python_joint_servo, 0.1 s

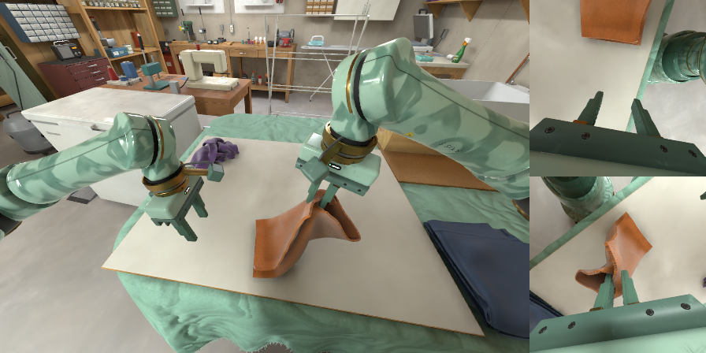R joints 98 24 -68 114 142 -132 -22, 427 -57 1030, 6 10 -99, 36 93 12, 14. L joints 78 53 -59 131 134 -126 29, 389 193 951, -1 -13 -99, -100 0 1, 51. Torso joints 258. Base. Head 8 42. Camera 183 12 1299, 74 10 -67, 14 -99 0
right.servo_j([1.717, 0.427, -1.178, 1.981, 2.470, -2.306, -0.381])
right.gripper.move(0.014)
left.servo_j([1.367, 0.928, -1.032, 2.288, 2.344, -2.192, 0.503])
left.gripper.move(0.051)
torso.move(0.258)
base.move(0.000, 0.000, 0.000)
head.move(0.140, 0.732)

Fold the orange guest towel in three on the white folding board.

right.gripper.move(0.007)
head.move(0.139, 0.731)
